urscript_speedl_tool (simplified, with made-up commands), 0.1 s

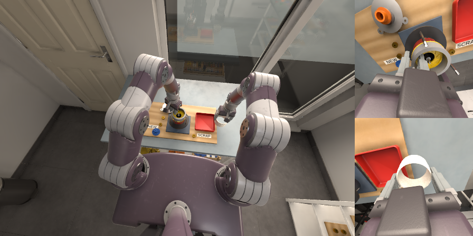R 303 784 439, 0 100 0, 99 0 -13, 84. L -24 733 469, 0 100 1, 80 0 -60, 24. Base. Head 7 60. Camera 887, 0 87 49, 100 0 0

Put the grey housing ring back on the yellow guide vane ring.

right: speedl(in_tool([0.000, 0.000, 0.000, 0.00, 0.00, 0.00]), a=5)
right: rq_move(54)
left: speedl(in_tool([-0.002, -0.002, -0.020, 0.00, 0.00, 0.00]), a=5)
left: rq_move(189)
set_base([0.000, 0.000, 0.00])
set_head([0.00, 0.00])
